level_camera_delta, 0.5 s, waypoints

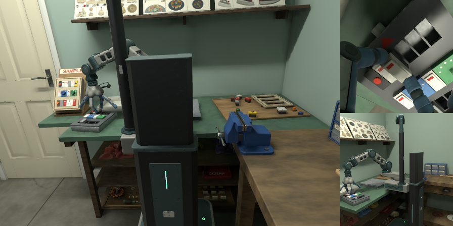R -491 466 1300, 2 100 2, -22 2 -97, 38, tips 0 -29 157, 125 0 136, 0 28 156, -126 0 136. Base. Camera 539, -2 37 93, 100 6 0

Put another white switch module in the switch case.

R500516500500500500486t500523489i501500499m500462475r500500500 B500500500
